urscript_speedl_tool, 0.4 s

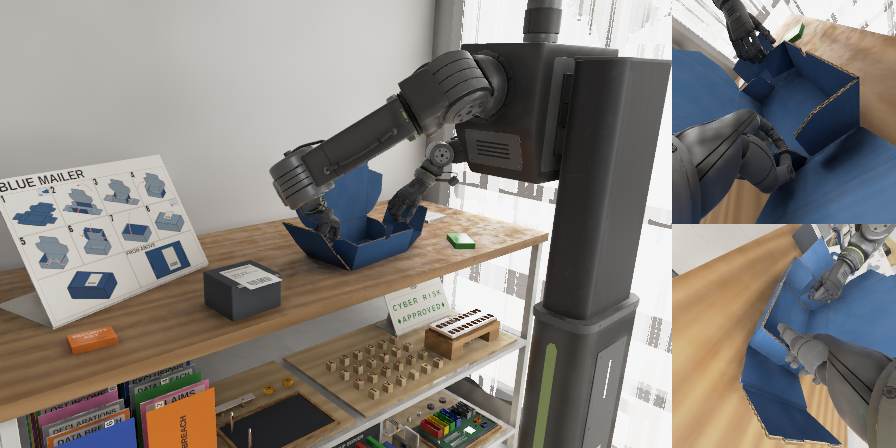R 216 412 1508, 3 96 29, -87 17 -46, 0, tips 54 81 67, 19 67 87, 4 71 93, -11 66 89, -26 58 77. L -13 449 1351, -7 100 5, -62 0 -78, 0, tips 13 -32 91, 16 -43 91, 5 -38 50, -9 -36 45, -18 -35 42. Base. Camera 487, 1 27 96, 100 -2 0

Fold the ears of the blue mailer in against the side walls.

speedl(in_tool([-0.031, 0.031, 0.016, 0.06, 0.26, -0.42]), a=5) # right
rq_move(255) # right
set_thumb([0.000, 0.000, 0.000]) # right
set_index([0.000, 0.000, 0.000]) # right
set_middle([0.000, 0.000, 0.000]) # right
set_ring([0.000, 0.000, 0.000]) # right
set_little([0.000, 0.000, 0.000]) # right
speedl(in_tool([0.000, 0.000, 0.000, 0.00, 0.00, 0.00]), a=5) # left
rq_move(255) # left
set_thumb([0.000, 0.000, 0.000]) # left
set_index([0.000, 0.000, 0.000]) # left
set_middle([0.000, 0.000, 0.000]) # left
set_ring([0.000, 0.000, 0.000]) # left
set_little([0.000, 0.000, 0.000]) # left
set_base([0.000, 0.000, 0.000])
